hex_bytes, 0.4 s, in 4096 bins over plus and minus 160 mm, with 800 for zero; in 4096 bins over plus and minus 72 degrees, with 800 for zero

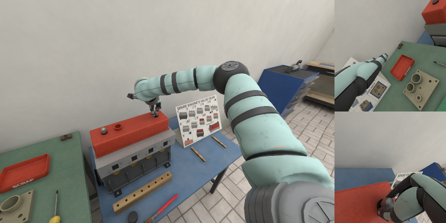R -41 379 537, 0 100 1, 44 -1 90, 9, tips 13 24 105, 13 55 106, 5 36 63. L -488 315 60, 0 100 -1, 36 -1 -93, 25, tips 46 -87 63, 22 -120 81, 4 -129 86. Base. Head -34 30. Camera 1422, 3 56 83, 100 -5 0

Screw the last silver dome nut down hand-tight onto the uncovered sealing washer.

8147FE7FC80E80256DD088057D88027FB8417FF8008008007F8801803800800800B29800800800800800800800800800800800800800800
